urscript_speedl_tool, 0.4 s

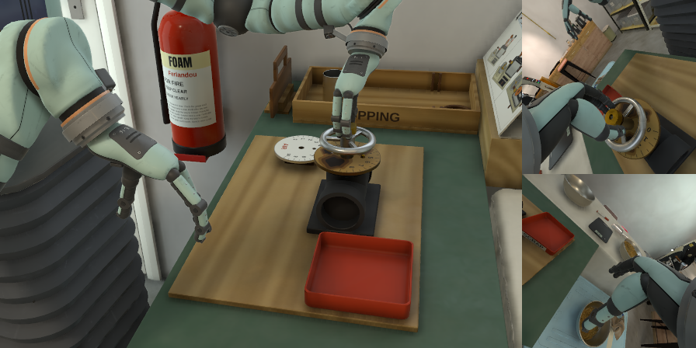R -124 363 526, 0 100 0, 93 0 -38, 81, tips 13 -10 103, 18 89 104, 3 90 105. L 119 425 861, 0 100 0, 40 0 92, 33, tips 13 -16 105, 18 -62 105, 3 -62 106. Base. Camera 599, -2 51 86, 100 5 0

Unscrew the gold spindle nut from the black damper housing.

speedl(in_tool([-0.001, 0.001, 0.000, 0.00, 0.00, 0.00]), a=5) # right
rq_move(0) # right
set_thumb([0.000, 0.000, 0.000]) # right
set_index([0.000, 0.000, 0.000]) # right
set_middle([0.000, 0.000, 0.000]) # right
speedl(in_tool([-0.001, 0.001, -0.001, 0.00, -0.02, 1.32]), a=5) # left
rq_move(150) # left
set_thumb([0.000, 0.000, 0.000]) # left
set_index([0.000, 0.000, 0.000]) # left
set_middle([0.000, 0.000, 0.000]) # left
set_base([0.000, 0.000, 0.000])
